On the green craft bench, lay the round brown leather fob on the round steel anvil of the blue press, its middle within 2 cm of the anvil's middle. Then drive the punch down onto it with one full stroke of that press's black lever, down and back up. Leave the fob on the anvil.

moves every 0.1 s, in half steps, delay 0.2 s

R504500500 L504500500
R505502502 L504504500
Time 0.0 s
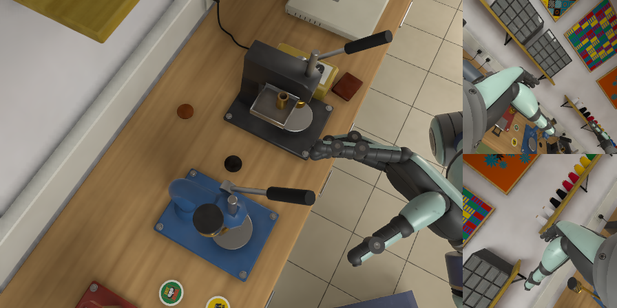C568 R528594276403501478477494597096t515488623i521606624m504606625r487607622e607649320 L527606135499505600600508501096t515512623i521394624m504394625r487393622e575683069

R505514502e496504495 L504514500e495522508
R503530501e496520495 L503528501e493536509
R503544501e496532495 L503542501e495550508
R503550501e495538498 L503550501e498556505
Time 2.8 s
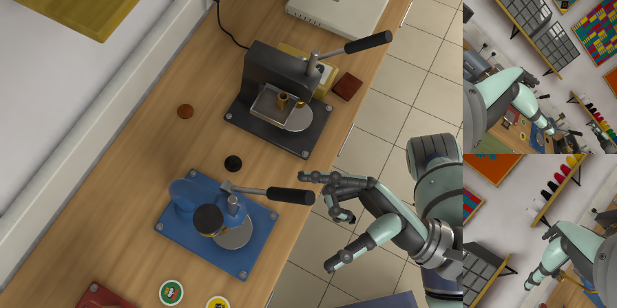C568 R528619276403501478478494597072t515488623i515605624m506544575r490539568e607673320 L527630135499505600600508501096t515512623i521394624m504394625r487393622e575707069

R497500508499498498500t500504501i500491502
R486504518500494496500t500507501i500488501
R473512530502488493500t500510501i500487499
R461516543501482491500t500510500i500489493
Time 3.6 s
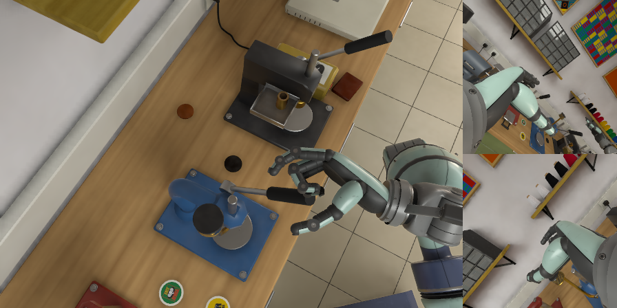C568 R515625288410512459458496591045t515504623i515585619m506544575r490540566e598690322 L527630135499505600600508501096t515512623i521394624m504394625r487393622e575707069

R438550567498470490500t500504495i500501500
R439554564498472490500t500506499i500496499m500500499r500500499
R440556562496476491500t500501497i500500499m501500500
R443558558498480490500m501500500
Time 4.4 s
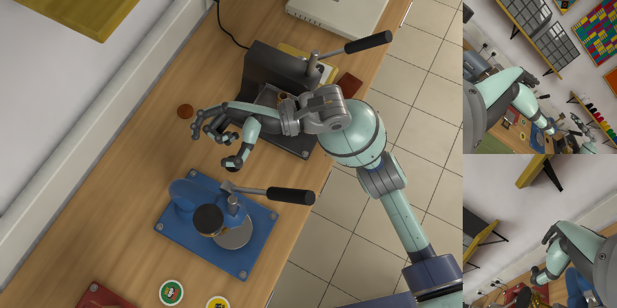C568 R487650314435524428428508569038t516510614i515583615m506544575r490540566e592701321 L527630135499505600600508501096t515512623i521394624m504394625r487393622e575707069

R458568553502504484500e519410499
R462568551502508484500e503412490
R458572546504512481500
R462572547506516483500
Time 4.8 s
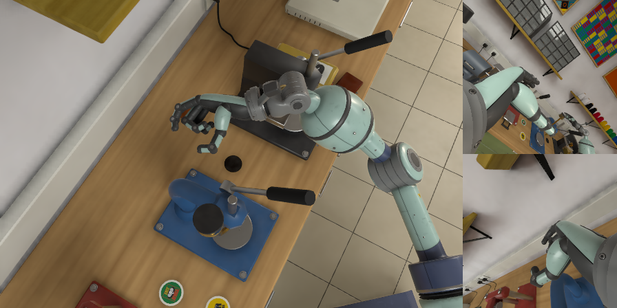C568 R475667327437533429431518570038t516510614i515583615m506544574r490540566e595687321 L527630135499505600600508501096t515512623i521394624m504394625r487393622e575707069

R467574543505518481500
R470574544505520481500
R473576542507522480500
R480578542509524479500
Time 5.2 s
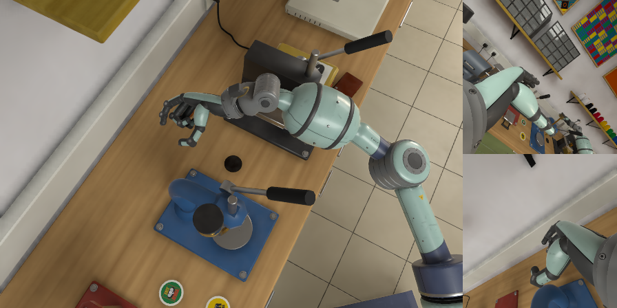C568 R466683337435544438442523578038t516510614i515583615m506544574r490540566e590677317 L527630135499505600600508501096t515512623i521394624m504394625r487393622e575707069

R485580544509526479500
R489580545509528479500
R496580545510530481500
R502578544510530481500
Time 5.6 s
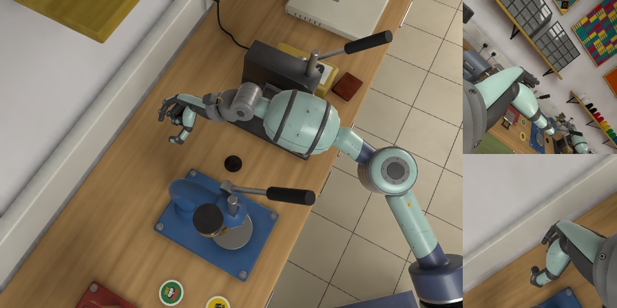C568 R461701348433558454462526589038t516510614i515583615m506544574r490540566e580674312 L527630135499505600600508501096t515512623i521394624m504394625r487393622e575707069

R511578545511530483500
R518578547511532485500
R524576546510532488500
R528570545511530489500e447520467
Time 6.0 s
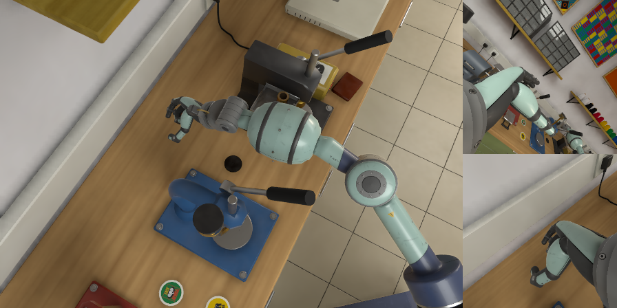C568 R461723361433571477490521597038t516510614i515583615m506544574r490540566e572675308 L527630135499505600600508501096t515512623i521394624m504394625r487393622e575707069

R533562541512526491500e449518468
R532550533509522495500
R529536525506518498500
R524524517506514498500
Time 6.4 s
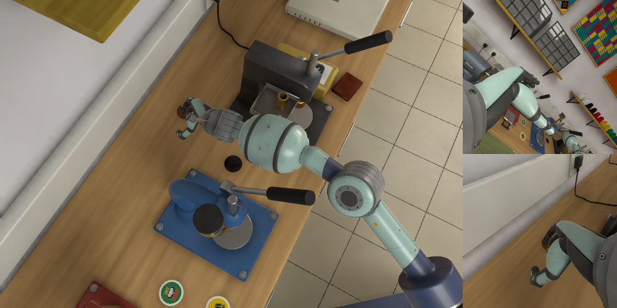C568 R467736371434575495509515599038t516510614i515583615m506544574r490540566e566677304 L527630135499505600600508501096t515512623i521394624m504394625r487393622e575707069

R516512507504508499500
R511502500
hold
hold
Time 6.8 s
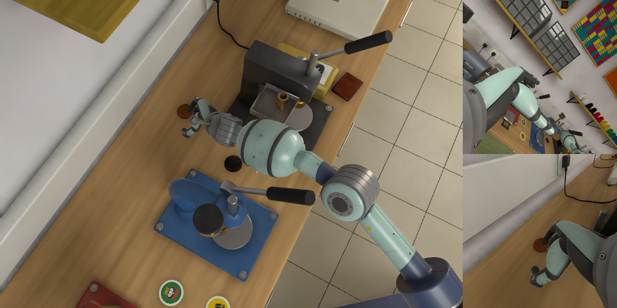C568 R468739373435576500514512598038t516510614i515583615m506544574r490540566e564678303 L527630135499505600600508501096t515512623i521394624m504394625r487393622e575707069

hold
hold
R509494496
hold
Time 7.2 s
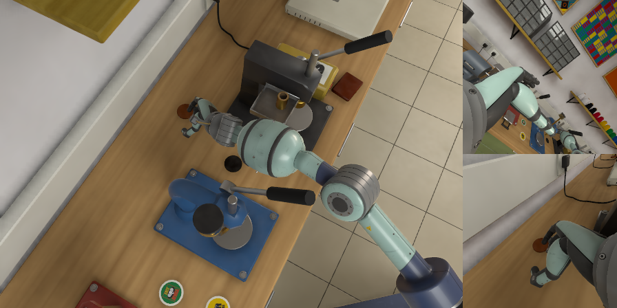C568 R468739373435576500514513598038t516510614i515583615m506544574r490540566e564678303 L527630135499505600600508501096t515512623i521394624m504394625r487393622e575707069

hold
hold
R507498495501500502500
R505502496
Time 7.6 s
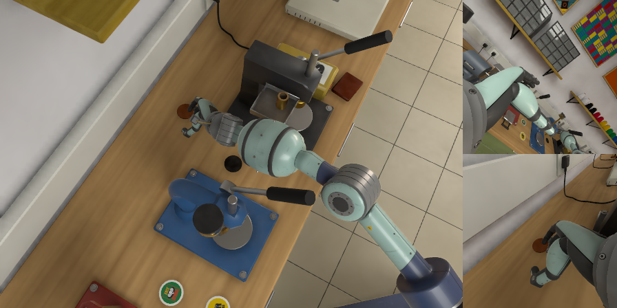C568 R469739373435576499514513598038t516510614i515583615m506544574r490540566e565677303 L527630135499505600600508501096t515512623i521394624m504394625r487393622e575707069

R504504499503498503500
R504504499503498503500
R504504499503498503500
R504504499
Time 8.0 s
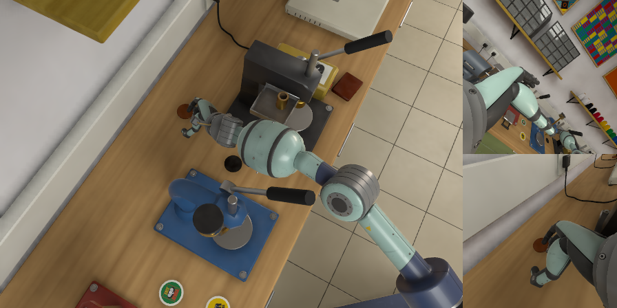C568 R468741374433575500512511599038t516510614i515583615m506544574r490540566e564678303 L527630135499505600600508501096t515512623i521394624m504394625r487393622e575707069

R506504498503500503500
R506504498503500503500
R503504497503498503500
R503504497501498504500
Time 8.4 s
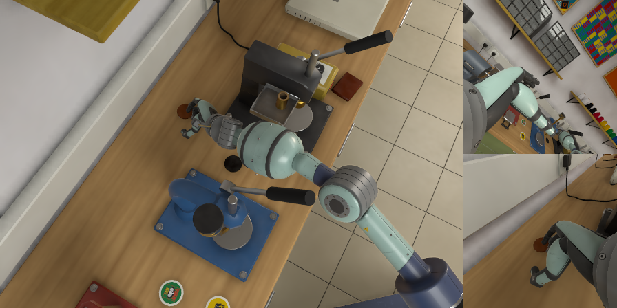C568 R467742374432573501511509599038t516510614i515583615m506544574r490540566e563679303 L527630135499505600600508501096t515512623i521394624m504394625r487393622e575707069

R504504499501498504500
R506506498503500503500
R506508498
R504506494
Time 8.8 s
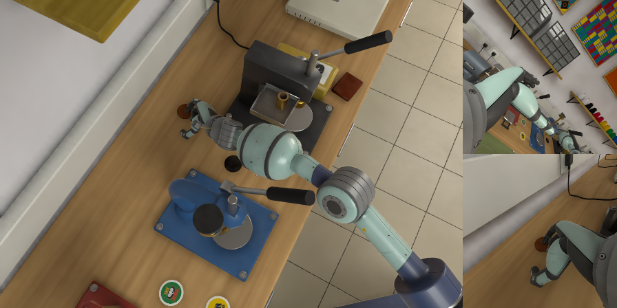C568 R467745375430572502511508599038t516510614i515583615m506544574r490540566e563681303 L527630135499505600600508501096t515512623i521394624m504394625r487393622e575707069

R507506495
R507506495
R509508495
R507496495 L503500501
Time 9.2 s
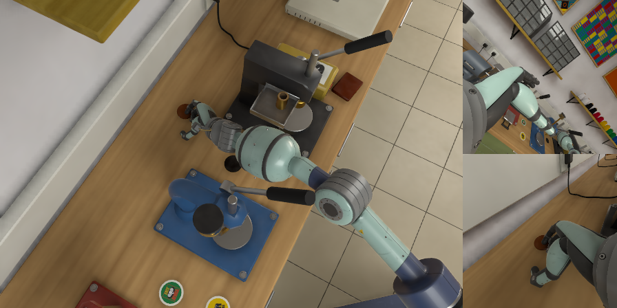C568 R466746375430571502511508599038t516510614i516583614m506544574r490540566e562683302 L527630135499505600600508501096t515512623i521394624m504394625r487393622e575707069

R507494495i499500501
Ri499500501
Rt499500500
hold
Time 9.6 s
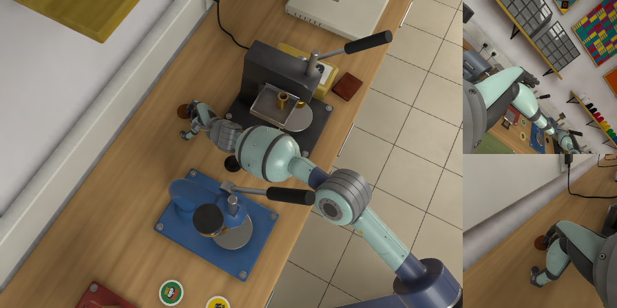C568 R466746375430572502511508599038t516510614i515583615m506544574r490540566e562682302 L527631135499505600600508501096t515512623i521394624m504394625r487393622e575708069

hold
R510500488
R516502479499500496500
R520502469499500492500
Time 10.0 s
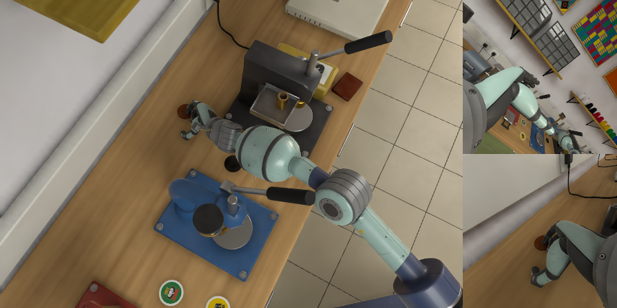C568 R467746374431572502511508599038t515510614i515583615m506544574r490540566e562681302 L527630135499505600600508501096t515512623i521394624m504394625r487393622e575707069

R524502463498502490500i499500500
R525502458498502490500
R525504458498502490500
R519504467497502493500
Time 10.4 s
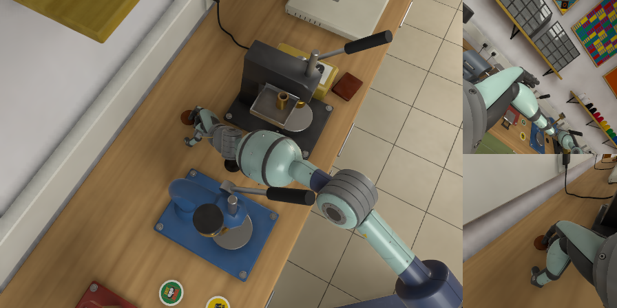C568 R470746368435576502512507599038t515510614i516583615m506544574r490540566e561672298 L527630135499505600600508501096t515512623i521394624m504394625r487393622e575707069

R516502479498500494500
R512490491
R510478503502500499500
R512476525506500500500
